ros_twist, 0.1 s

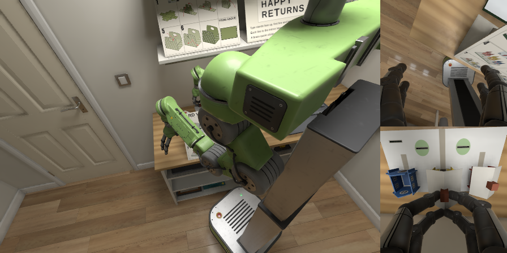R 649 -136 145, 7 -4 -100, 39 92 -1, 8, tips 19 -10 146, 18 14 146, -18 5 145, -18 -5 145. L 404 220 218, 0 0 -100, 0 -100 0, 126, tips 18 74 147, 18 -74 147, -18 -74 147, -18 74 147. Base. Camera -130 440 932, 59 -35 -73, -60 -79 -10

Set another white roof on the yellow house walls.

right_twist: {linear: {x: -0.007, y: 0.000, z: -0.010}, angular: {x: 0.00, y: 0.00, z: 0.00}}
right_gripper: {position: 0.000}
right_thumb: {thumb_x: 0.000, thumb_y: 0.000, thumb_z: 0.000}
right_index: {index_x: 0.000, index_y: 0.000, index_z: 0.000}
right_middle: {middle_x: 0.000, middle_y: 0.000, middle_z: 0.000}
right_ring: {ring_x: 0.000, ring_y: 0.000, ring_z: 0.000}
left_twist: {linear: {x: 0.000, y: 0.000, z: 0.000}, angular: {x: 0.00, y: 0.00, z: 0.00}}
left_gripper: {position: 0.126}
left_thumb: {thumb_x: 0.000, thumb_y: 0.000, thumb_z: 0.000}
left_index: {index_x: 0.000, index_y: 0.000, index_z: 0.000}
left_middle: {middle_x: 0.000, middle_y: 0.000, middle_z: 0.000}
left_ring: {ring_x: 0.000, ring_y: 0.000, ring_z: 0.000}
cmd_vel: {linear: {x: 0.000, y: 0.000}, angular: {z: 0.00}}
